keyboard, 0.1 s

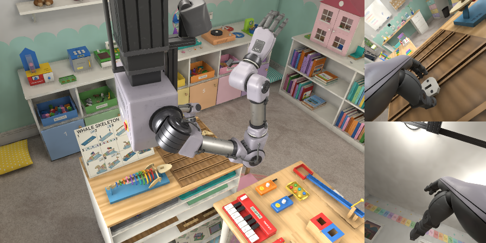R 326 424 1036, 64 -4 77, -1 -100 -4, 96, tips 15 -12 123, 26 105 124, 5 106 125, -16 106 122, -40 102 103. L 90 1342 1412, 0 100 0, -39 0 92, 63, tips 15 -8 125, 24 -86 126, 5 -86 125, -11 -40 66, -27 -38 60. Base. Camera 1388, 1 64 77, 100 -2 0

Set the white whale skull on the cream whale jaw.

L> f4
